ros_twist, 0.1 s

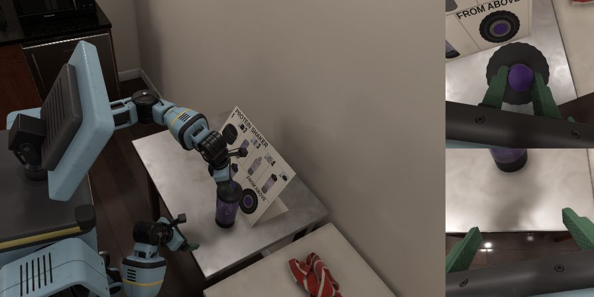R 357 -46 96, 64 20 -74, 31 -95 1, 110. L 540 17 229, 33 -14 -93, -39 -92 0, 32. Base. Camera 160 -641 1191, 32 62 -72, 92 -37 8

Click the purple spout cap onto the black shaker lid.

right_twist: {linear: {x: 0.000, y: 0.000, z: 0.000}, angular: {x: 0.00, y: 0.00, z: 0.00}}
right_gripper: {position: 0.110}
left_twist: {linear: {x: 0.002, y: -0.002, z: -0.017}, angular: {x: 0.00, y: 0.00, z: 0.00}}
left_gripper: {position: 0.000}
cmd_vel: {linear: {x: 0.000, y: 0.000}, angular: {z: 0.00}}
